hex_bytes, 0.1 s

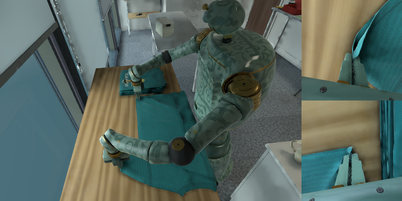R -120 790 898, 0 100 0, -12 0 99, 3. L -182 785 398, 1 100 0, 99 -1 12, 3. Base. Camera 1617, -3 68 74, 100 4 0

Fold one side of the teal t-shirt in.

7F17FF7E9800800887F4D7FF81F7CF7FE80080DF51800800800
